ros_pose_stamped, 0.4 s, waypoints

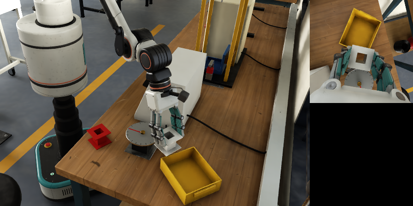R 270 -800 985, 9 -32 -94, -96 -27 0, 63. Camera -48 -1413 1619, 32 74 -60, 93 -37 4
pose: {position: {x: 0.2697, y: -0.8002, z: 0.9847}, orientation: {x: 0.786, y: -0.595, z: 0.134, w: 0.102}}
gripper: {position: 0.0632}

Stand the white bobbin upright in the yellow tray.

pose: {position: {x: 0.3065, y: -0.8710, z: 0.9667}, orientation: {x: 0.723, y: -0.667, z: 0.135, w: 0.122}}
gripper: {position: 0.0608}
